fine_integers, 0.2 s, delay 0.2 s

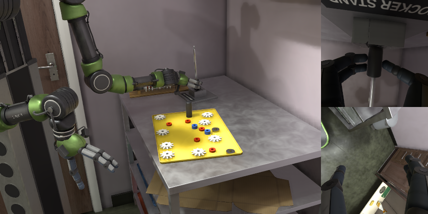R 304 -238 904, 57 -6 -82, 82 -7 57, 126, tips 0 -75 146, 12 74 147, -12 74 147. L 495 656 873, 74 54 -40, -59 81 -1, 26, tips 0 23 129, 12 -21 128, -12 -20 130. Base. Camera 698 -939 1435, -24 89 -39, 97 22 -7
30360,-23841,90413,19453,17770,5541,12610,0,-7486,14559,1151,7368,14672,-1152,7368,14672,49510,65572,87250,-6285,19075,3983,2626,0,2280,12896,1152,-2109,12844,-1151,-2003,12976,0,0,0

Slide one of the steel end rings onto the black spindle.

30376,-23853,90400,19453,17771,5539,12610,0,-7483,14560,1152,7361,14675,-1151,7361,14675,49535,65534,87255,-6285,19071,3991,3773,0,2880,12896,1151,-2662,13055,-1152,-2685,12996,23,17,-3
